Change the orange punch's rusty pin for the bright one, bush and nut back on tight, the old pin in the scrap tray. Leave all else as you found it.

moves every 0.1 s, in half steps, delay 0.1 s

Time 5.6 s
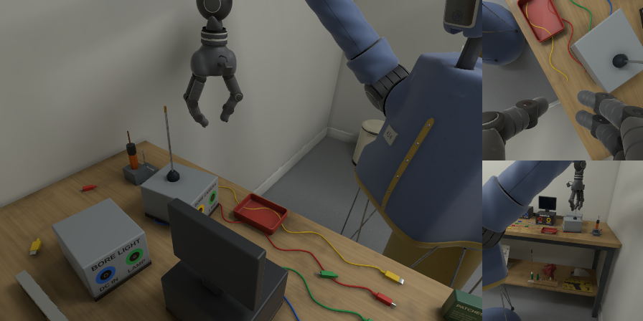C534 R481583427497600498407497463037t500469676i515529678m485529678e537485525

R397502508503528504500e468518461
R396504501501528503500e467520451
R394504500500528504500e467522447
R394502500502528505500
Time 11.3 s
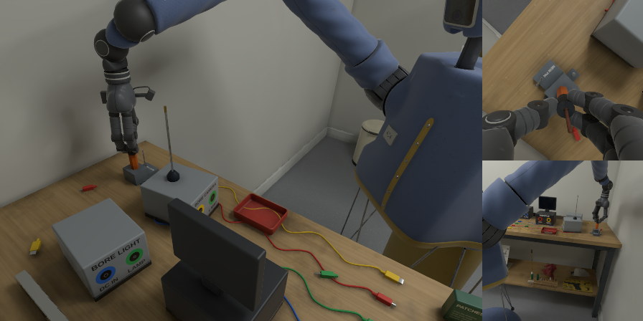C534 R425608430502600494516494402009t500484676i515515678m485515678e522495493

R500496496500412500500e487518482
R500496496498412499500e487518482
R500496496500412500500e488516476
R500496496500412500500e488518476
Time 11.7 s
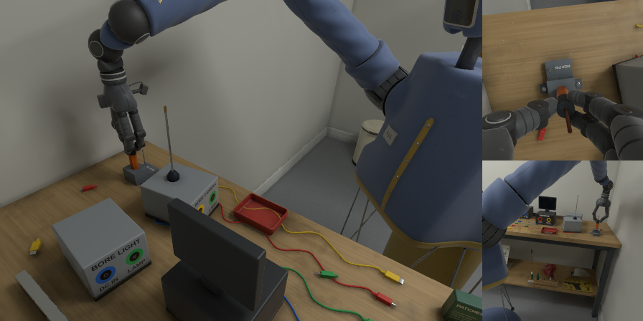C534 R424608430505600496574493433009t500484676i515515678m485515678e521496488

R503496495500412500500e489516474
R503496495500412500500e491516473
R503496495500412500500e491514473
R505496496500412500500e492512476
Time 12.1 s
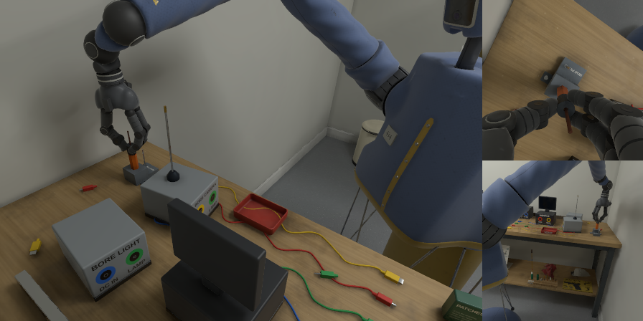C534 R424608429506600499600494493009t500484676i515515678m485515678e520497484

R505496496500410500500e494508477
R505496494500408500500e496506478
R505496494500408500500e498504483
R506496496500404500500e498502486
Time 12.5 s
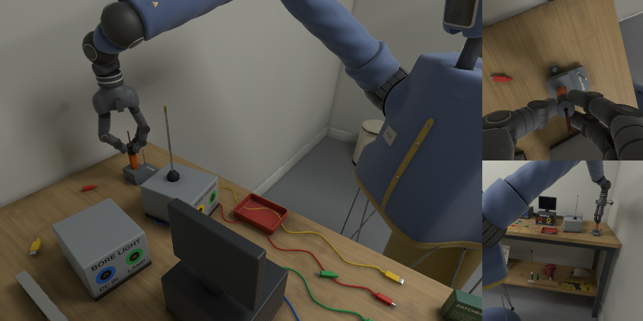C534 R424608428505600503582494556009t500484676i515515678m485515678e521497481

R506496496501402498500e501502489
R508496497501398498500e503498495
R507496499500396500500e504494502
R507496499498396499500e505494507
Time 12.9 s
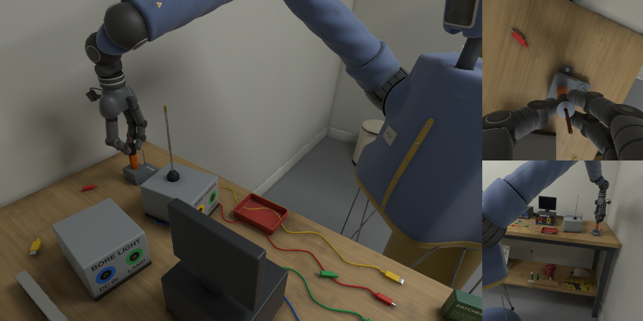C534 R425608428502600506523494597009t500484676i515515678m485515678e522496480

R506496501498396499500e504494509
R504496500500420500500e501498507
R505496498500462500500
hold
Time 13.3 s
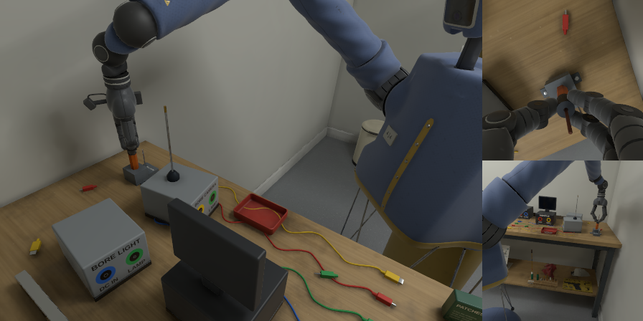C534 R425608428497600505453494588009t500484676i515515678m485515678e524493482

R503496499500500500500
hold
Rt500512495i500491497m500491497
Rt500501500i500499500m500499500
Rt500499500i500501500m500501500
Rt500497500i500503500m500502500
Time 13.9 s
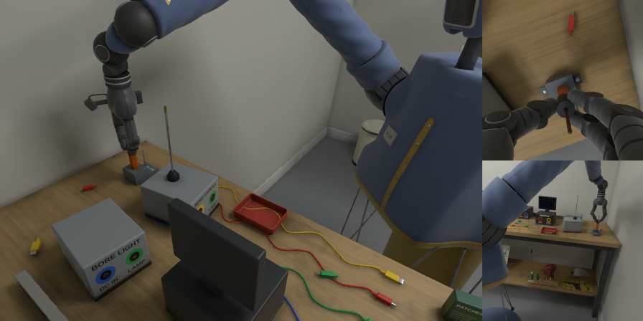C534 R425608428497600505450494586011t500483677i515516678m485516678e524493483

Rm500503499
hold
hold
hold
R501496498500526500500t500496500i500504500m500504501
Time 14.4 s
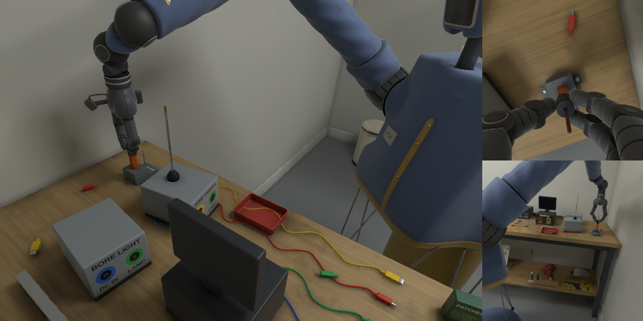C534 R425608428497600505450494586016t500480676i515519678m485519677e524493483

R499496497502574501500
R496498498502608501500
R497500496502618501500t500498500
R500498500500618500500m500501500
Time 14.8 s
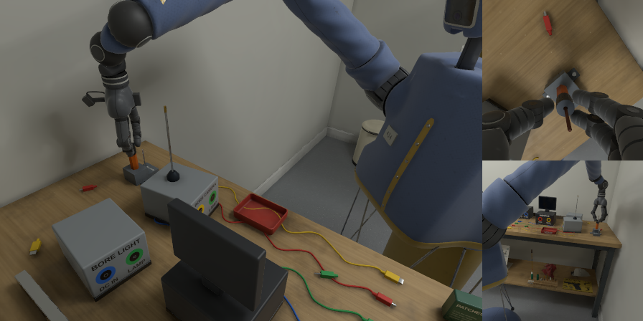C534 R425608428500600506495494600023t500477676i515522678m485522678e520497483

R500496500500616500500
R500496500502612501500
R500498500502610501500
R503498499502606501500
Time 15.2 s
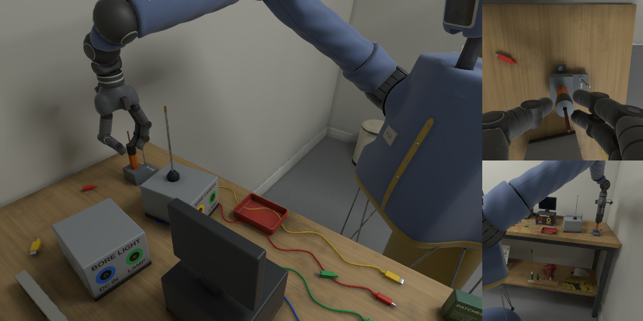C534 R424608428504600504573494568025t500476677i515523678m485523678e513507488

R504498502501602498500
R504498502501598498500
R502498501502596501500
R504500502502594501500e484528526
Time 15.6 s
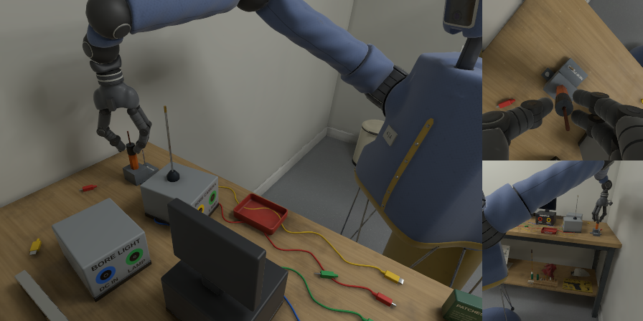C534 R424608429506600499600494496025t500476677i515523678m485523678e509514494

R504498500500592500500
R504496500500592500500e490522524
R504498500500592500500
R504496500502590501500e495516522
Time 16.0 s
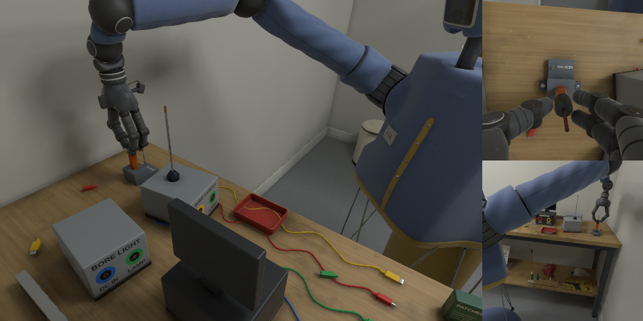C534 R424608429505600496574494433025t500476677i515523678m485523678e506519501

R506498501502590501500
R508496497500592500500e496514521
R505498498499592502500e495512518
R505498498500592500500e496510512
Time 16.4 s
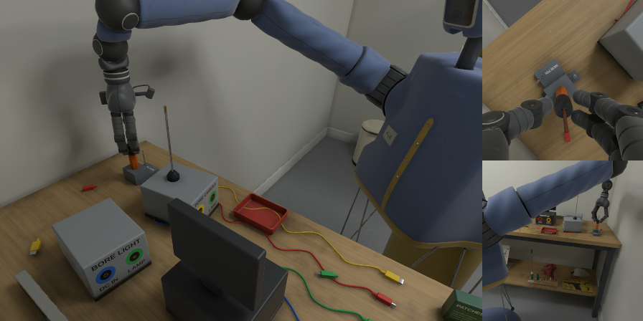C534 R425608430501600494515494401025t500476676i515523678m485523678e506521507

R505498498500590500500e496510507
R504498497502590501500e499508506
R506496496502592501500e498504499
R505496496500592500500e498502495
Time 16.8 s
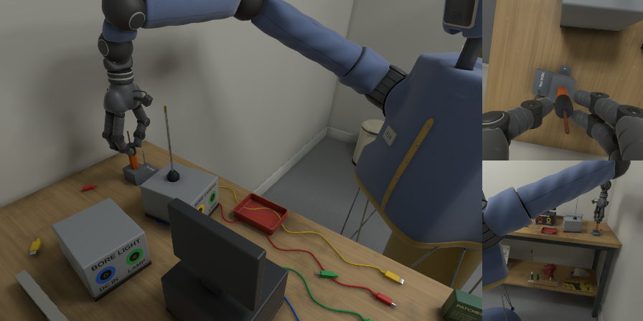C534 R425608430497600495449494414025t500476677i515523678m485523678e506522510

R505496496499590502500e499500493
R504498497502592501500t500501500i500499500m500499500e500498487
R504498497502592501500t500505499i500496499m500496499e499496479
R503498495502594501500t500501500i500499500m500499500e501494476
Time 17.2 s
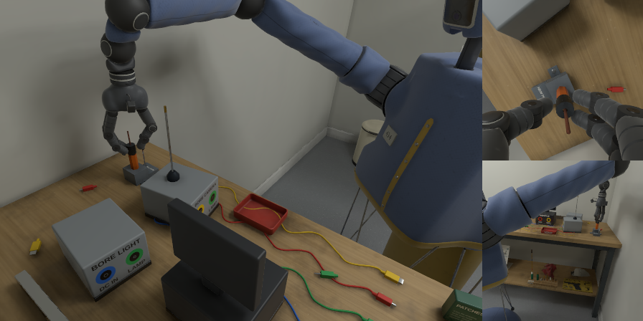C534 R426608429495600498406494467025t500476676i515523678m485523678e506521509

R503496495499566502500t500504499i500496499m500496499
R502496496500528500500t500504500i500496500m500496500
hold
Rt500503501i500496501m500496501
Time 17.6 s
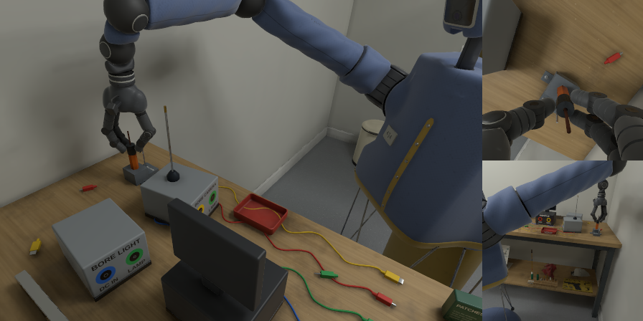C534 R425608429495600501401495514017t500480676i515519678m485519678e506520506

R504496497t500498500i500496500m500501500
Rt500503499i500497499m500497499
Rt500509496i500494497m500493497
Rt500514495i500491496m500490496e500500496
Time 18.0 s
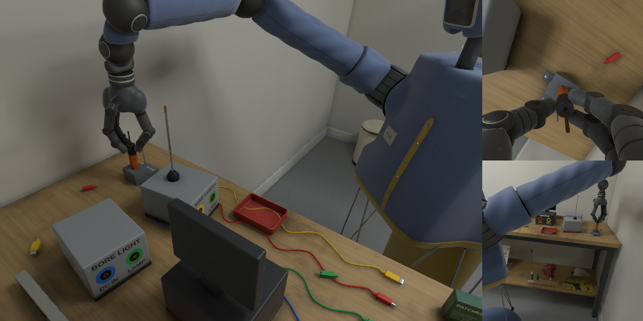C534 R426608429495600501401495514015t500480676i515517679m485518678e506520506

R503498499499470502500e508482497
R504496502500430500500i500491497m500490497
R503496504500406500500e511482505
R501496503498402499500
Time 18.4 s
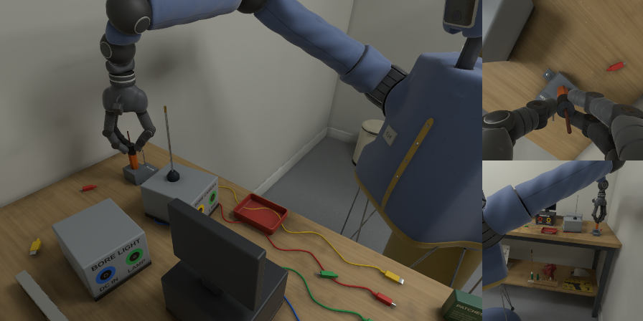C534 R426608429494600500401494489011t500483676i515516678m485517677e508516506

R502496501498402499500e510484498
R499498502500402500500
R500496500500400500500
R498496499498400499500e508480480
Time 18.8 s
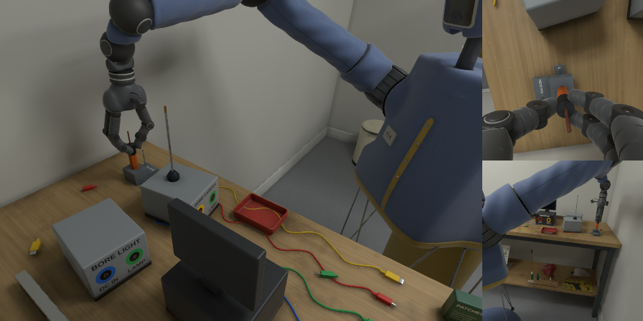C534 R425608430496600496434494425011t500483676i515516678m485516678e511511507

R498498499498402499500
R499496497500400500500
R499498497500400500500e513478457
R497498496500398500500
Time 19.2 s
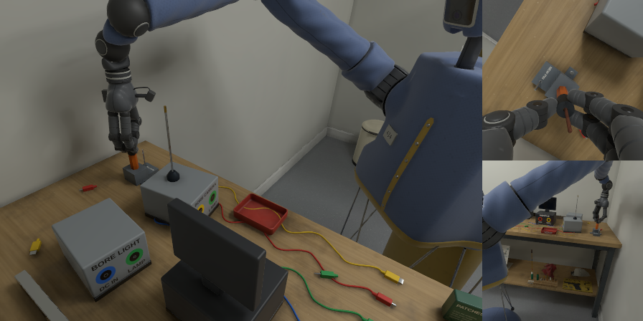C534 R425608430501600494504494400011t500483676i515516678m485516678e514506502

R499496497500396500500
R498496495500394500500
R500498496497398501500e519476447
R501498494498406499500e514486451
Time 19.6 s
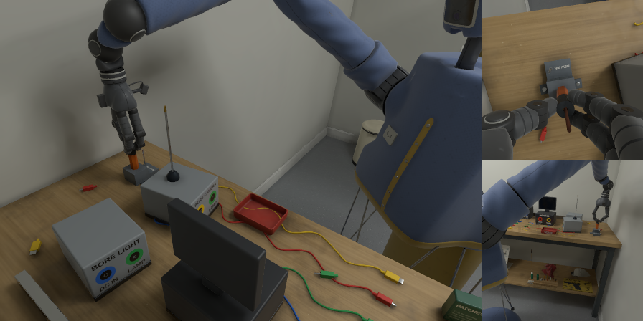C534 R424608430505600496573494432011t500483676i515516678m485516678e518500491

R503496495500410500500e501502462
R501498494500412500500e496510473
R503498495500412500500e492512480
R505496496500412500500e491512482
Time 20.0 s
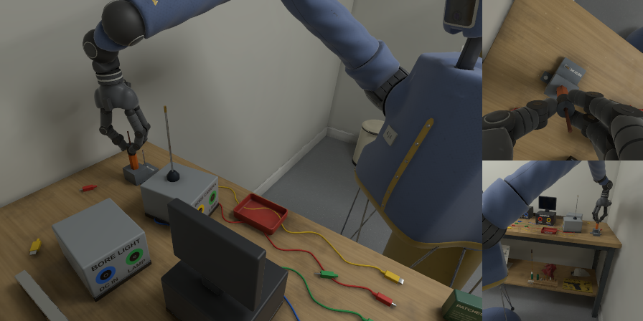C534 R424608429507600500600493494011t500483676i515516678m485516678e521497483

R505496494500412500500e496510482
R505498494500410500500e498508483
R505496494500406500500e498504486
R506496496500402500500e499502488
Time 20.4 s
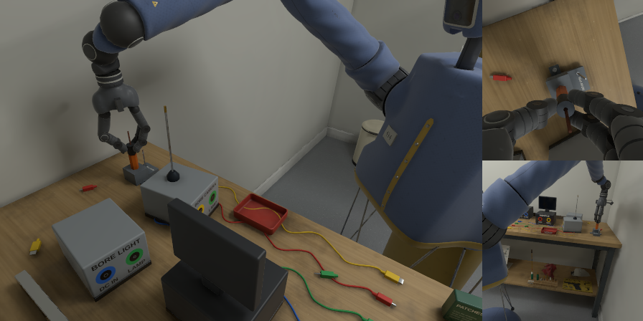C534 R424608428505600503582494558011t500483676i515516678m485516678e521497481

R506498496500402500500e502500492
R508498497498400499500e504496497
R507496499498396499500e504494502
R507496499500398500500e502496505
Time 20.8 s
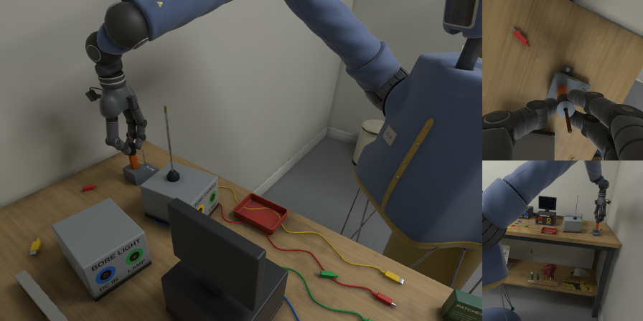C534 R425608428501600506520494598011t500483676i515516678m485516678e523495480

R507498499500398500500e502496510
R504498500500424500500
R504498500500464500500
Re491510500
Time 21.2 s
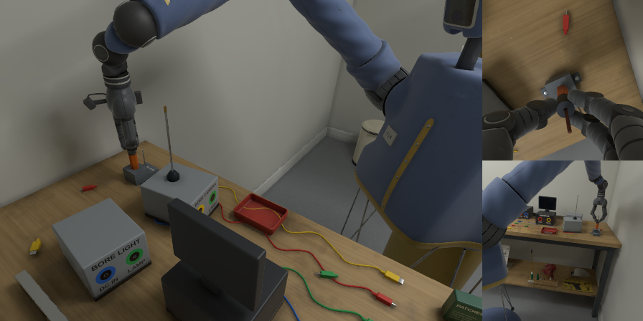C534 R425608428497600505453494588011t500483676i515516678m485516678e525492482

hold
hold
Ri500491496m500492497
Rt500505498i500496498m500496498
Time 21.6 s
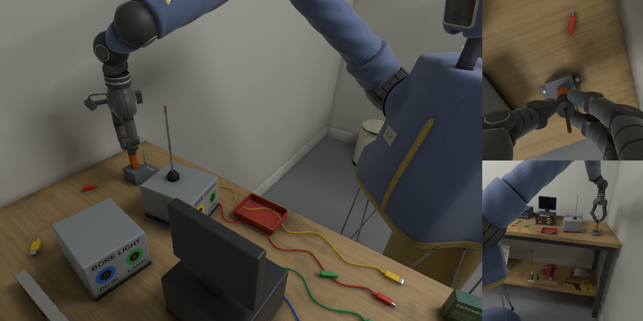C534 R425608428497600505450494586010t500483676i515516678m485516678e524493483

Rt500499500i500501500m500501500
Rt500498500i500502500m500502500
Rt500497500i500502500m500502500
hold
Rt500499500
R501496498500532500500t500496500i500504500m500505500
R499496497500580500500
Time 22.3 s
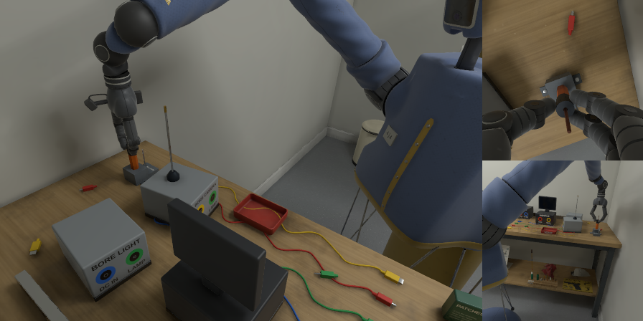C534 R425608428497600505452494588017t500480676i515519678m485519678e524493483

R496498498502610501500
R496498498502618501500i500502500
R500496500502616501500
R502496501502614501500
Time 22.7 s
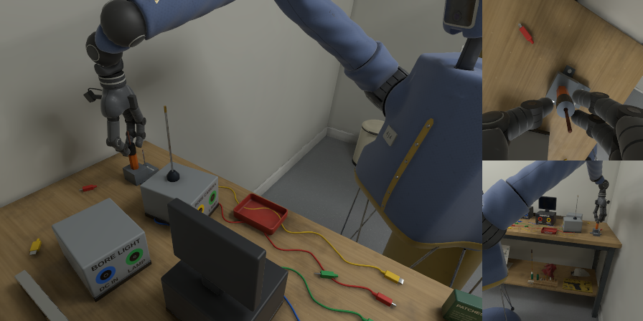C534 R424608428502600505531494595024t500476676i515523678m485523678e518500484

R503498499500610500500
R500500500500610500500
R499498502502608501500
R502498501502604501500
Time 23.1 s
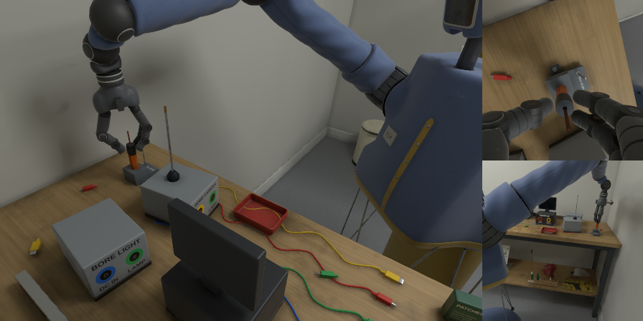C534 R424608429505600502591494541025t500476676i515523678m485523678e512509489

R504498502500600500500
R504496502500594500500e482530522
R504498502501592498500
R505496498500592500500e486524522
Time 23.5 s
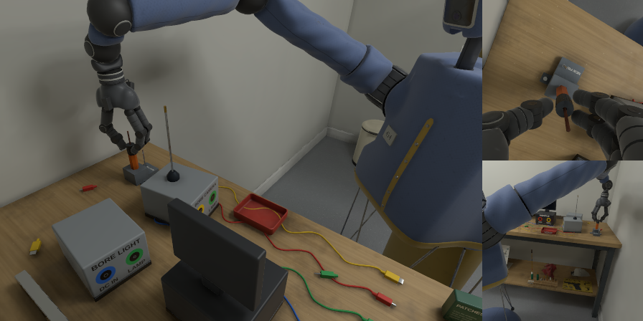C534 R424608429506600498595494469025t500476676i515523678m485523678e508516496

R504498500502590501500
R506498501502592501500e493518523
R504498500500592500500
R504496500500590500500e495516522
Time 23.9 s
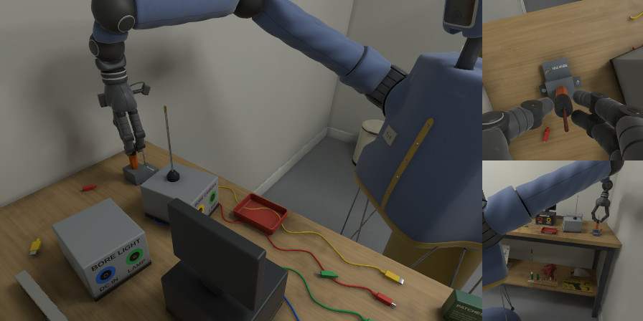C534 R424608430503600495553494415025t500476676i515523678m485523678e506519503

R505498498500590500500e495512518
R505498498500592500500e497512519
R506498496500590500500
R505498498502590501500e496510507
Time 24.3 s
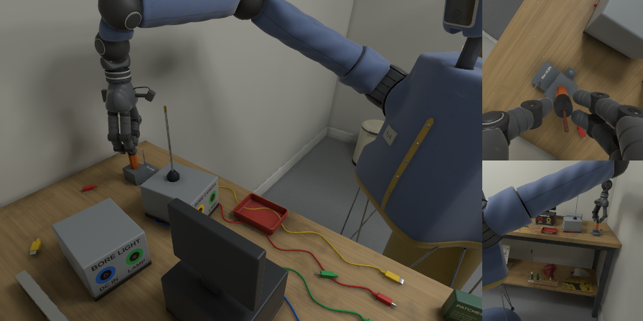C534 R425608430500600494487494401025t500476676i515523678m485523678e506521508

R505496498502590501500e500502504
R506494496501590503500e500502500
R505498496499592502500e498502495
R505498496500592500500e499500488
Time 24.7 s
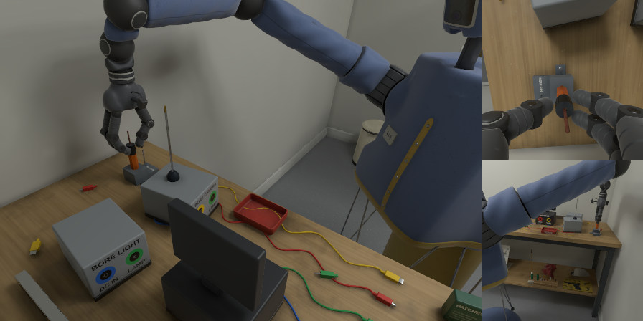C534 R425608429496600496427494431025t500476676i515523678m485523678e506521510

R504496497500594500500e498498486
R505498496502594501500t500503499i500497499m500497499e499496479
R503498495502592501500t500504500i500496500m500495500e501494476
R503496495499562502500
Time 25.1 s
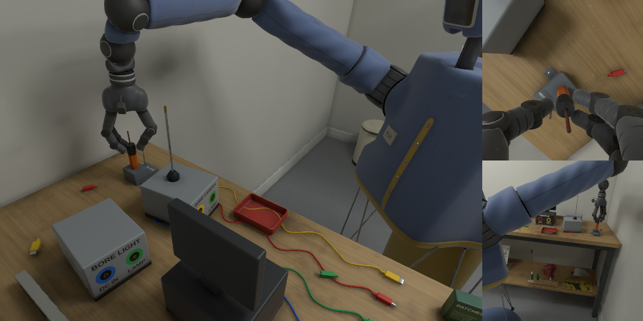C534 R426608429495600500400495494023t500477676i515522677m485522678e506520508

R502496496499526502500i500497501m500496501
Rt500503501i500496500m500501500
Rt500499501i500495500m500501500
Ri500495500
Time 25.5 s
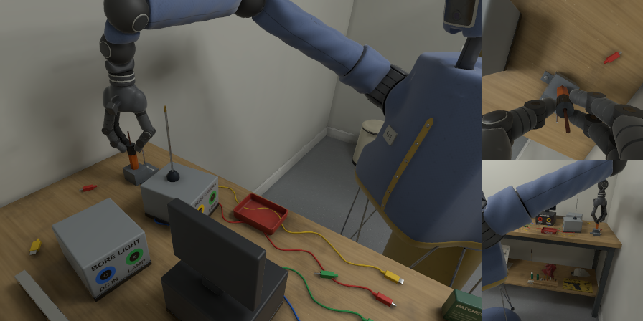C534 R425608429494600500401494515016t500480676i515518678m485520678e507519506

Rt500502499i500499499m500498499
Rt500507498i500497499m500495499
R503496499500496500500i500497498m500494498e500498491
R504496502500466500500t500506498e508482493
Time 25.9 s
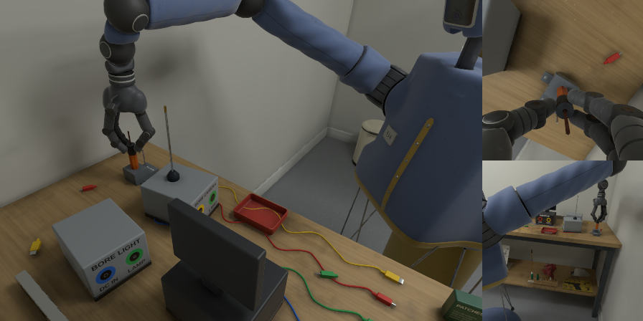C534 R425608429494600500401494514014t500481676i515516678m485519678e507519506

R505496503500428500500t500507498i500495498m500493498
R503496504500406500500t500508497i500495498m500492497e509482505
R500496504500402500500t500509496i500494498m500491497
R501496503500402500500t500510496i500494498m500490497e509484496
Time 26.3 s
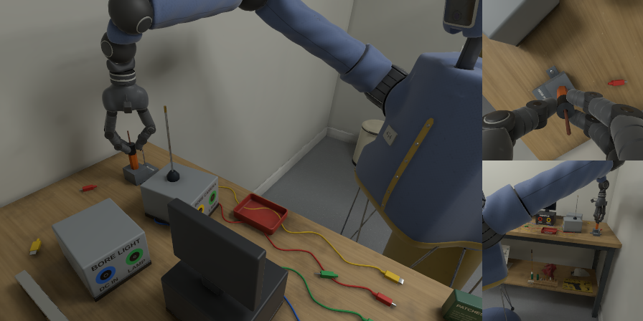C534 R426608429495600498408494460012t500482676i515514677m485519678e509515507

R499496502498402499500t500511495i500493497m500488496
R498496499500402500500i500494498e509482482
R497496501500402500500t500512495i500494498
R498496499500400500500m500488496e510478467
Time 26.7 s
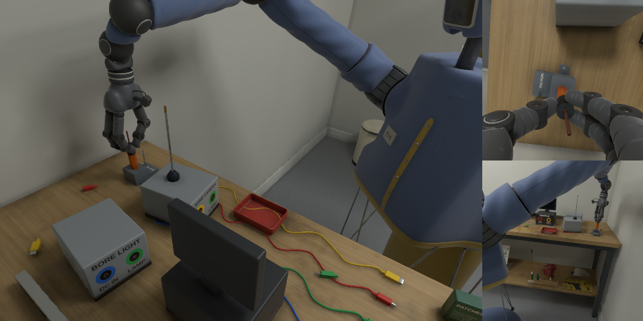C534 R425608430498600494459494409011t500483676i515513676m485519678e512510506

R498496499500400500500
R499496497500400500500
R499496497500398500500e512478450
R499496497500396500500
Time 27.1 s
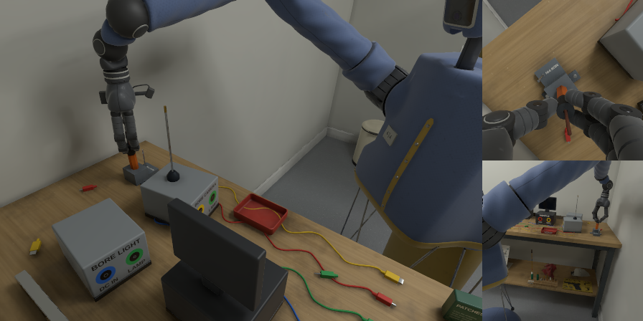C534 R424608430502600494533494406010t500483676i515512677m485519678e515504500

R500496496500394500500
R498496495500400500500e517478441
R500496496500406500500e513486448
R503496495500410500500e500502464
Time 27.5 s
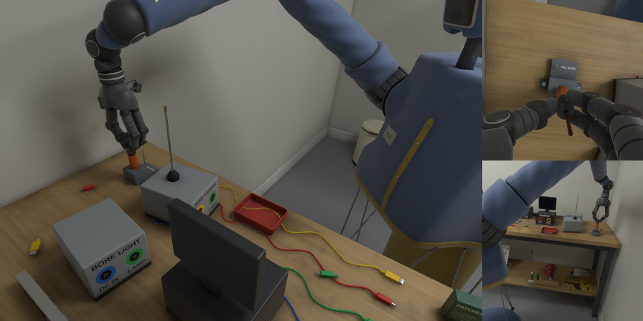C534 R424608429506600497589493456010t500483676i515513677m485519678e520498488

R503498495500412500500e492512476
R503498495500414500500e493512478
R503496495500412500500e495510479
R505496496500410500500e496508482
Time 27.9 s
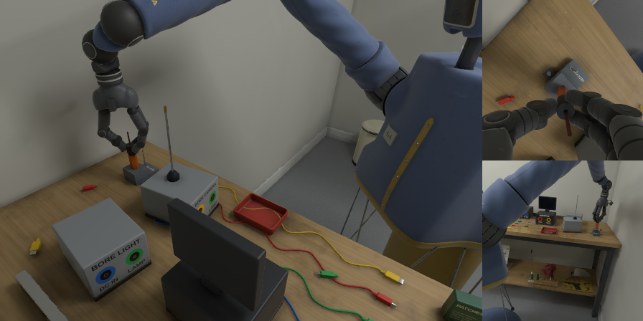C534 R424608429506600501598494521010t500483676i515512677m485519678e520497482

R505496494500408500500e498506483
R505496496500408500500e499504484
R506496496500404500500e499502488
R506496496500400500500i500496499m500487495e501498494
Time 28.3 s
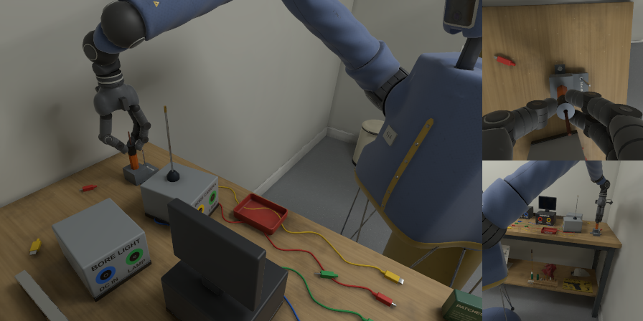C534 R424608428504600505562494578010t500483676i515512677m485519678e521497480

R508496497498398499500e501496498
R507496499498398499500e501496503
R506496501500396500500e504496506
R507496499500398500500e504494509
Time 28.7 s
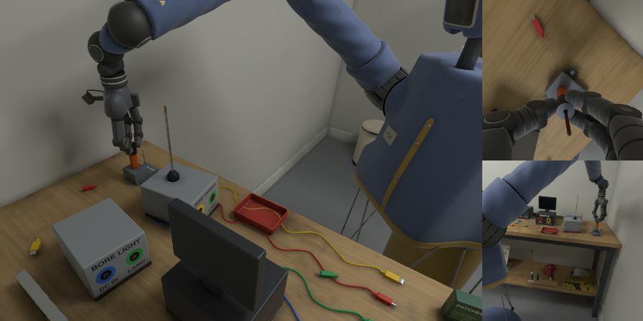C534 R425608428500600506490494599010t500483676i515513677m485519678e523495481

R505496498500430500500
R504498500500470500500
hold
hold
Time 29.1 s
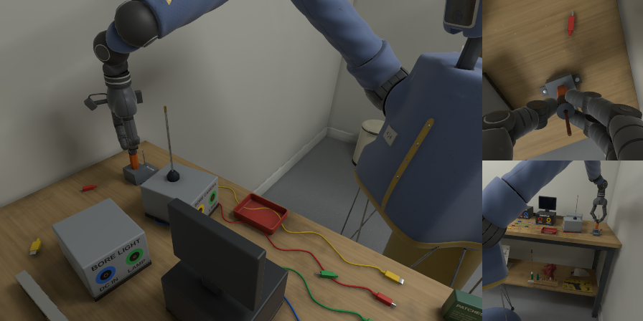C534 R425608428497600505450494586010t500483676i515513677m485519678e525492482

Rt500507497i500497499m500491497
Rt500502500i500499500m500498500
Rt500499500i500501500m500501500
Rt500498500i500503500m500502500
hold
Ri500502500
R501496498500514500500t500497500i500504501m500503500
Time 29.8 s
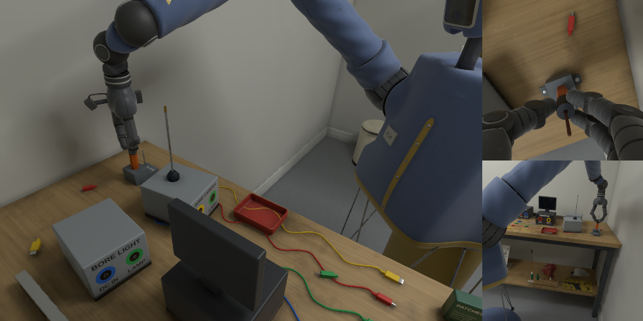C534 R425608428497600505450494586015t500480676i515514677m485521678e525492482

R499496497500560500500i500505501m500504500
R499496497500600500500m500503500
R498498499502614501500i500505500m500499500
R498498499502618501500t500499500i500503500
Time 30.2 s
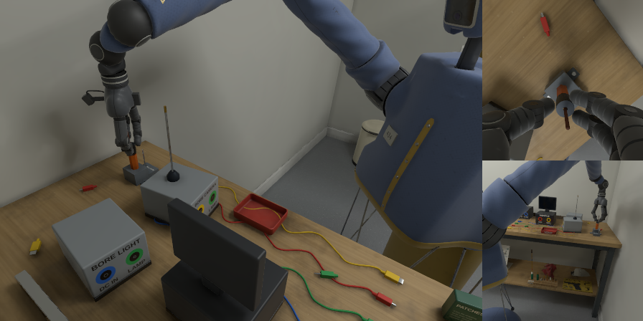C534 R425607428500600505499495600022t500478676i515519678m485524678e521496483

R498498499502618501500m500499500
R500498500500614500500t500499500i500501500
R502498501500610500500t500499500i500501500
R501498503502608501500
